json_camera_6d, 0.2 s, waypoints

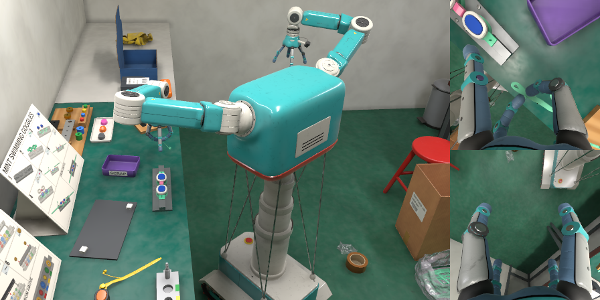R 307 -422 2081, -3 84 55, -100 -4 0, 126, tips 0 -73 123, 72 0 123, 0 72 123, -72 0 123. L -259 -35 1747, -3 89 45, -99 4 -15, 7, tips 0 11 111, 87 0 116, 0 -9 111, -98 0 107. Base. Camera 1043, 4 -83 -55
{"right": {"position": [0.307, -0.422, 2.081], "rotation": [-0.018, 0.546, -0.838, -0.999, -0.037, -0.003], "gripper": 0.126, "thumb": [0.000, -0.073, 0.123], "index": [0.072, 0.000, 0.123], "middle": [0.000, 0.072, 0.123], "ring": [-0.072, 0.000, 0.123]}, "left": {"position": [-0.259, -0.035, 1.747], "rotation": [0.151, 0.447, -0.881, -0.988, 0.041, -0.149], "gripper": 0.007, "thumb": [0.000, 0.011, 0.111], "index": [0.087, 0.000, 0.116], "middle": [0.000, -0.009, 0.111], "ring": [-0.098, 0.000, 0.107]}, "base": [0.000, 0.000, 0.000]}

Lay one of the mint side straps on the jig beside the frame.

{"right": {"position": [0.306, -0.422, 2.081], "rotation": [-0.018, 0.546, -0.838, -0.999, -0.037, -0.003], "gripper": 0.126, "thumb": [0.000, -0.073, 0.123], "index": [0.072, 0.000, 0.123], "middle": [0.000, 0.072, 0.123], "ring": [-0.072, 0.000, 0.123]}, "left": {"position": [-0.254, 0.013, 1.727], "rotation": [0.152, 0.446, -0.882, -0.988, 0.042, -0.149], "gripper": 0.000, "thumb": [0.000, 0.007, 0.109], "index": [0.091, 0.000, 0.113], "middle": [0.000, -0.004, 0.108], "ring": [-0.098, 0.000, 0.107]}, "base": [0.000, 0.000, 0.000]}
